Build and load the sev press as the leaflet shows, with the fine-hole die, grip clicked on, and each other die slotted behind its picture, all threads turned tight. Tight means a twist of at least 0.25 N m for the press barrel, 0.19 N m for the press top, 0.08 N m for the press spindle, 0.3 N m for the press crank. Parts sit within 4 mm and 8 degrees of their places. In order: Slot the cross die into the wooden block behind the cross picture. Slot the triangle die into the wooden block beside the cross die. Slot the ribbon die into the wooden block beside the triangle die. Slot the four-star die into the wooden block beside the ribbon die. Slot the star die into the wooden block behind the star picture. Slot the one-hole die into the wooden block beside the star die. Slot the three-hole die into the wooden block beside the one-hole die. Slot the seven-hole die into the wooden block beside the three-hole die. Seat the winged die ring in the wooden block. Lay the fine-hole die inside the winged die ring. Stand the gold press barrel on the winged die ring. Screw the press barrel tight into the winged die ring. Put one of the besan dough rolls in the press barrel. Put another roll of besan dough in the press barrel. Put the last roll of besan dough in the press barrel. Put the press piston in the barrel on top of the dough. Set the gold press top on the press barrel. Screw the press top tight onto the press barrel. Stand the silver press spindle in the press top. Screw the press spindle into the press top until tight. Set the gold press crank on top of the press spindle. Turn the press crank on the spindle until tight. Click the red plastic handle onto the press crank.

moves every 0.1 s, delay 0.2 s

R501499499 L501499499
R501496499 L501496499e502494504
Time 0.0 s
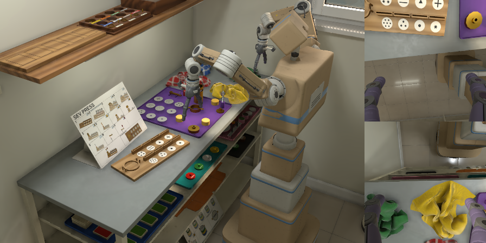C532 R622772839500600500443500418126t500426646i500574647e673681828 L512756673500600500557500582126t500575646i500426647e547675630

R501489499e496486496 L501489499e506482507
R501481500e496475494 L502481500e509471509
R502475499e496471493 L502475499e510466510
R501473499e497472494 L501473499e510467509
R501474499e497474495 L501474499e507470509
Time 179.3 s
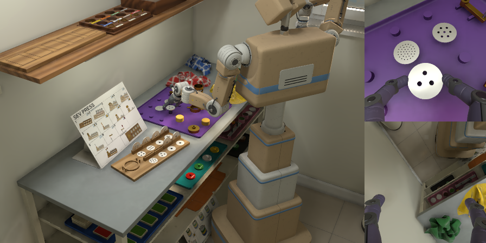C532 R677742834500600500408500461126t500426646i500574647e709646795 L483812781471581551588501548051t500534646i500466647e545766701

L499497490499506504500
L498494480497512509500e496501481
L498491472495516512500
L498489469494518513500
L497487465493521515500
L497484462492523517500
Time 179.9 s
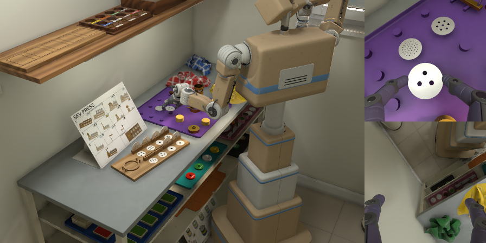C532 R677742834500600500408500461126t500426646i500574647e709646795 L482810773469580552594516531051t500534646i500466647e545766692

L496483460492523517500
L495483460492521516500
L495482459492521515500
L495483460492520514500
L495485460492520514500
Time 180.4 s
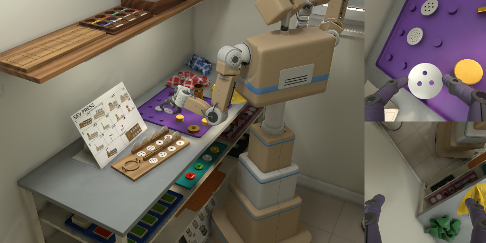C532 R677742834500600500408500461126t500426646i500574647e709646795 L480801752466577553588546490051t500534646i500467647e540763673

L495485460492520515500
L495486459492519514500
L495488458492519514500
L494491459492518514500
L495493457492518514500
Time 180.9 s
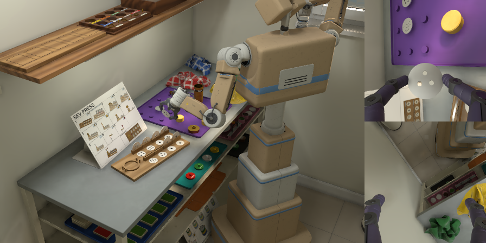C532 R677742834500600500408500461126t500426646i500574647e709646795 L477794731465576554563562454051t500534646i500467647e538754653

L495494457492518513500
L496496457491518513500
L497498457491517514500
L497500456491518514500
L498503457491518513500
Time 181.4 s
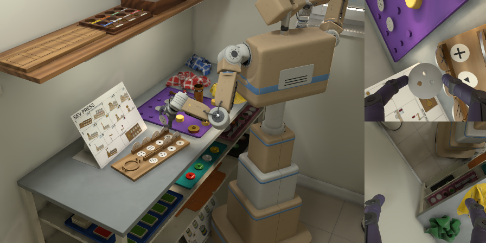C532 R677742834500600500408500461126t500426646i500574647e709646795 L474792708464576555526564428051t500534646i500467647e544744639

L499505458491518514500
L500507460490519514500e511490490
L500508462489520515500e508496496
L500510466489521515500e505496497
L500512470489521515500e501497497
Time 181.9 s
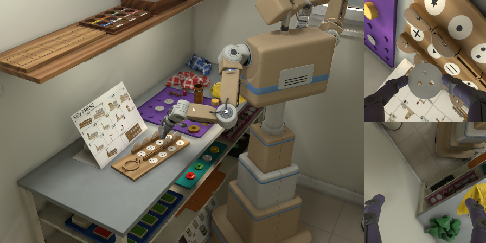C532 R677742834500600500408500461126t500426646i500574647e709646795 L473795686464576555483552416051t500534646i500467647e550738632

L499511480490517512500e499502501
L498509491492513509500e496503503
L497507498494510507500e495502502
L496507501496507505500
L496507503
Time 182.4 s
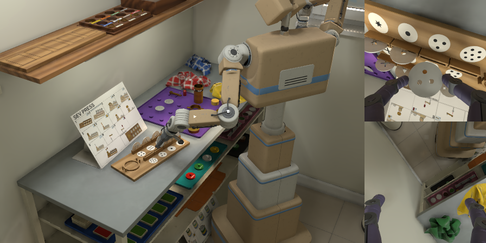C532 R677742834500600500408500461126t500426646i500574647e709646795 L472801675464576554445529422051t500534646i500467647e549738633

L497506503
L498503502
hold
hold
hold
